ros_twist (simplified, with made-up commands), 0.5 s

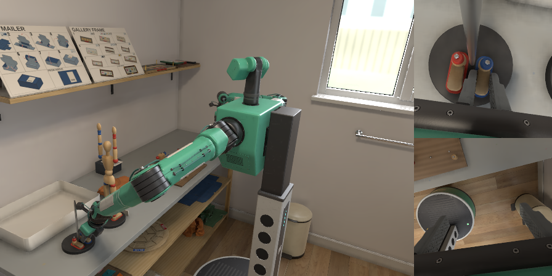R 420 -456 280, 0 0 -100, 0 -100 0, 110. L 514 597 31, 52 1 -85, 3 -100 0, 20. Base. Camera -449 1342 927, 44 -83 -34, -87 -49 6

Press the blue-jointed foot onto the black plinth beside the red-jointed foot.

right_twist: {linear: {x: 0.000, y: 0.000, z: 0.000}, angular: {x: 0.00, y: 0.00, z: 0.00}}
right_gripper: {position: 0.110}
left_twist: {linear: {x: 0.001, y: 0.001, z: 0.005}, angular: {x: 0.00, y: 0.00, z: 0.00}}
left_gripper: {position: 0.000}
cmd_vel: {linear: {x: 0.000, y: 0.000}, angular: {z: 0.000}}
